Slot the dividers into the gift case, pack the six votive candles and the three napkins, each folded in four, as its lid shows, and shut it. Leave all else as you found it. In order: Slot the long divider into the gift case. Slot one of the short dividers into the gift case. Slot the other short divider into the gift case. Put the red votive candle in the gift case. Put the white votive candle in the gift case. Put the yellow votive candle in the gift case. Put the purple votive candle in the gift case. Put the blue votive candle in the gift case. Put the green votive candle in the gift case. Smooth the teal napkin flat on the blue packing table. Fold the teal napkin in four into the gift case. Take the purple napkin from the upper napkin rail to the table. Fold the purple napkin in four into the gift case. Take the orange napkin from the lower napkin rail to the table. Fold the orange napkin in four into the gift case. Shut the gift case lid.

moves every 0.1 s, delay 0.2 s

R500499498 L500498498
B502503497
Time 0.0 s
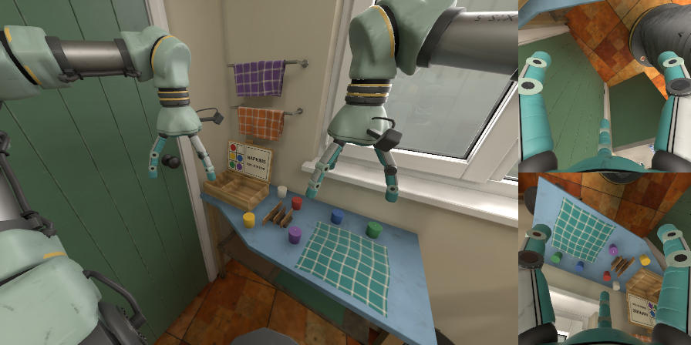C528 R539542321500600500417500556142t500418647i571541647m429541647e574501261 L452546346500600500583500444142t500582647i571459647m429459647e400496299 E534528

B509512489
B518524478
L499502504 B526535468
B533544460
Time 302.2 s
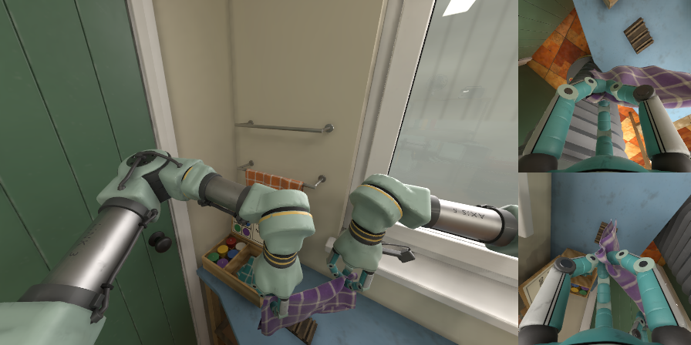C520 R549595322496599513430507429001t500492646i509506646m493502644e610542276 L504595310496599514570493571000t500507645i506499644m491494647e442530326 E516520

hold
hold
R498498500 L498499500
hold
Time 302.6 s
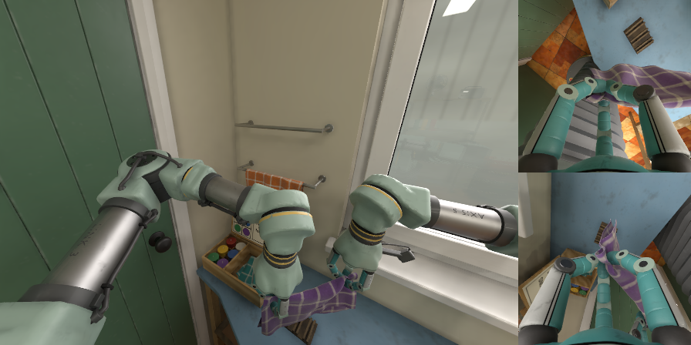C520 R549595322496599513430507429001t500492646i509506646m493502644e610542276 L504595310496599514570493571000t500507645i506499644m491494647e442530326 E516520

R498498500
hold
hold
hold
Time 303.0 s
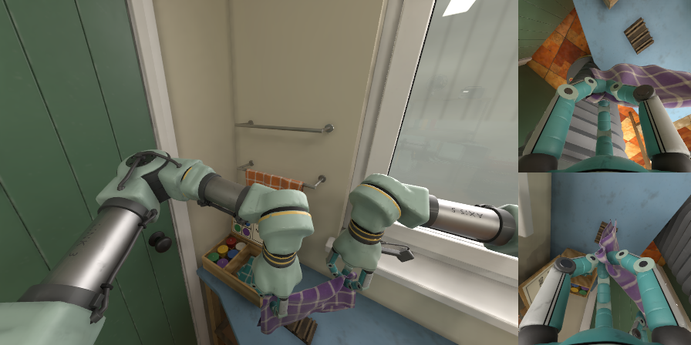C520 R549595322496599513430507429001t500492646i509506646m493502644e610542276 L504595310496599514570493571000t500507645i506499644m491494647e441530326 E516520

hold
B496504503
R499499499 B489513509
B484520513
B485518512
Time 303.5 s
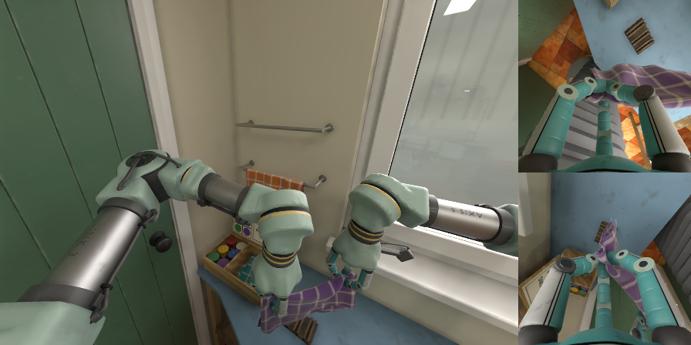C521 R548595322496599513430506429001t500492646i509506646m493502644e607542276 L503595310495599513570494571000t500507645i506499644m491494647e439530326 E516520

L493498498
hold
hold
hold
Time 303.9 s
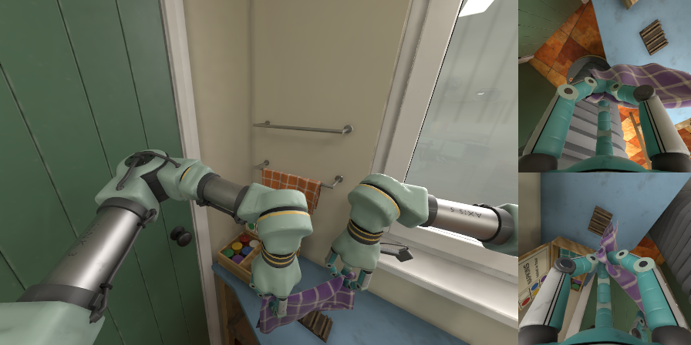C520 R550594323498599514431508429001t500492646i509506646m493502644e613542278 L505595310497599514570492571000t500507645i506499644m491494647e445530328 E516520

hold
L494497497500499499500
hold
L496498498
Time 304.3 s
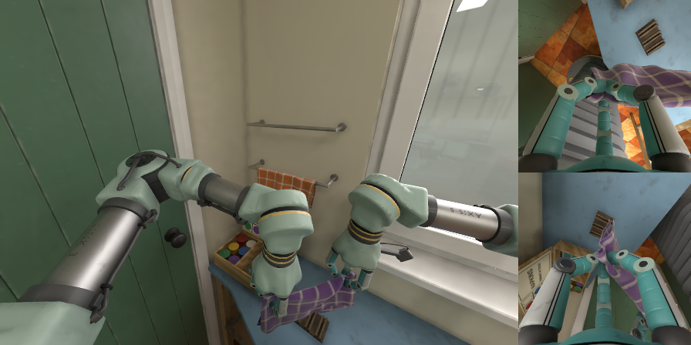C521 R548595322496599513430507429001t500492646i509506646m493502644e608542276 L503595310496599513570493571000t500507645i506499644m491494647e439530326 E516520

hold
hold
hold
hold
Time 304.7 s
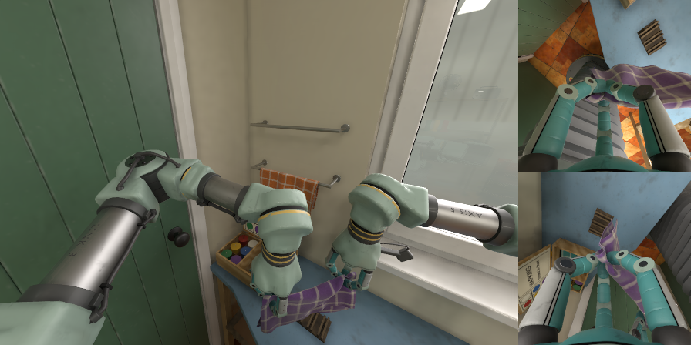C520 R549595323497599513430507429001t500492646i509506646m493502644e610542277 L504595310496599513570493571000t500507645i506499644m491494647e441530327 E516520

hold
hold
E499502
E488517
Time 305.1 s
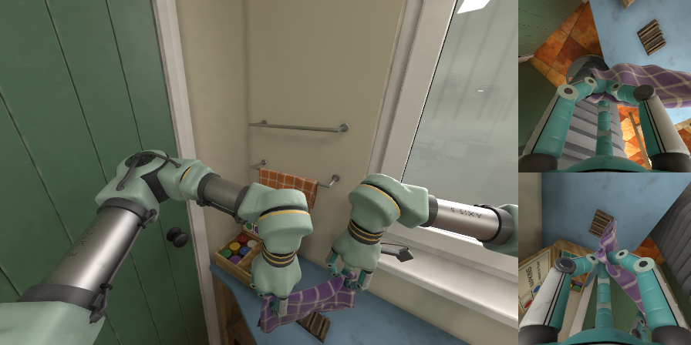C520 R549595323496599513430507429001t500492646i509506646m493502644e610542277 L504595310496599513570493571000t500507645i506499644m491494647e441530327 E516520

E469545
E446577
E431601
E428605
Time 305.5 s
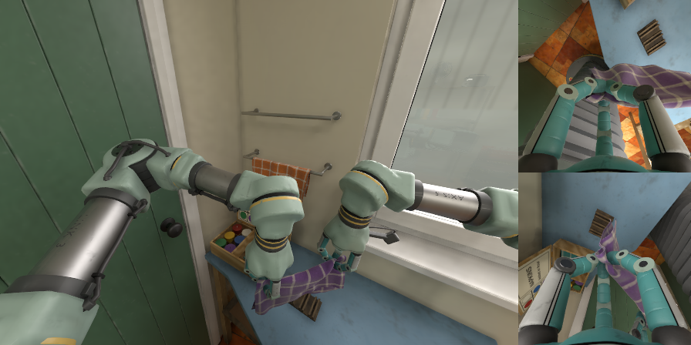C528 R539591328495599513437507422001t500492646i509506646m493502644e604538288 L496591311495599513563493577000t500507645i506499644m491494647e431526322 E511528

E440587
E462555
hold
hold
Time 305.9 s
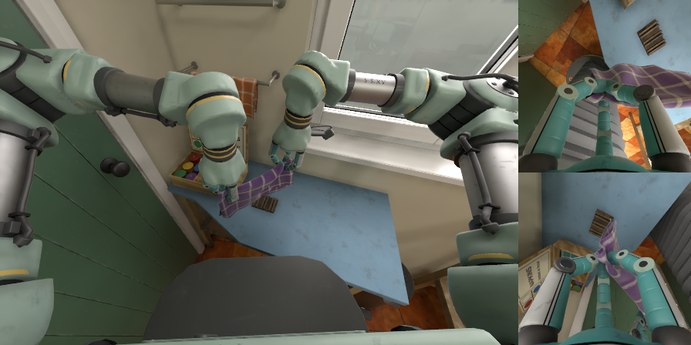C549 R512582340492599511458507409001t500492646i509506646m493502644e585529317 L474582313492599511542493590000t500507645i506499644m491494647e409517307 E497548

hold
hold
hold
hold
hold
hold
R500499499
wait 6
R501501499500498499500 L503502498500498499500
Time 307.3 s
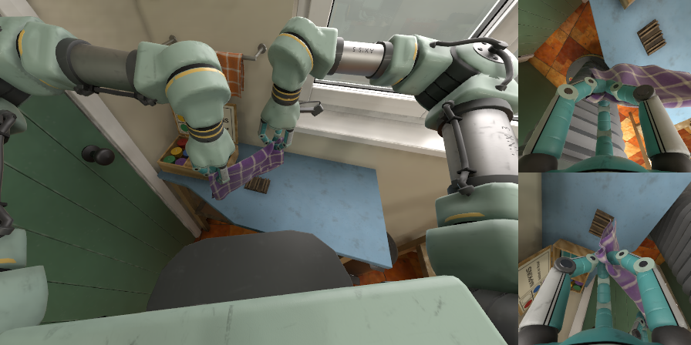C552 R508581341492599511462507408001t500492646i509506646m493502644e581528321 L470581313492599511538493592000t500507645i506499644m491494647e406516305 E494552

R502504501499496499500 L506505497499496499500
R504510503498492498500 L513510495498493498500
R505515505497489497500 L519515493497489497500
R507521507496485496500 L526521490496485496500
R508524508496483495500 L530525489496482495500
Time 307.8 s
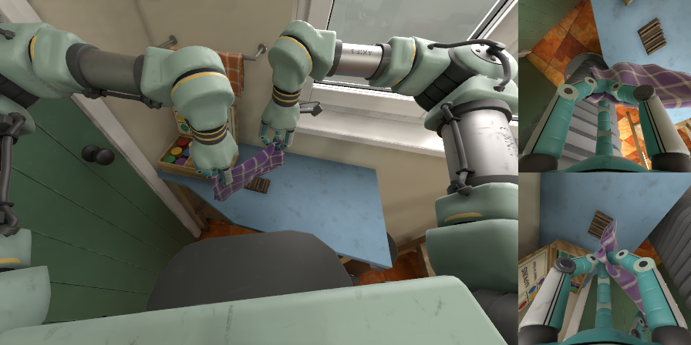C552 R509584342493599509468506405001t500492646i509506646m493502644e581529322 L473584312493599509532494594000t500507645i506499644m491494647e408518307 E494552

R509527508495481495500 L533528487495481494500
R509529508496480495500 L533530487496480494500
R508530507497480496500 L533531487496480495500
R507531506498481496500 L533531487497480497500
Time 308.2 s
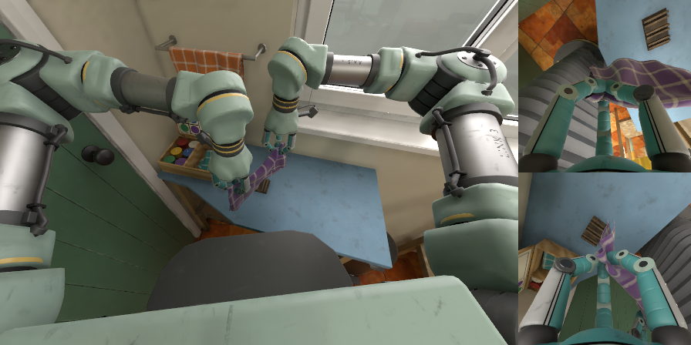C552 R511591345496600503484503401001t500492646i509506646m493502644e580531322 L482591309496600504516497599000t500507645i506499644m491494647e414525311 E494552

R507531504499481498500 L533531487498481498500
R506532503499482499500 L532532487499482499500
R505529502500483500500 L529530488500483499500
R504526501500485500500 L525527490501485499500
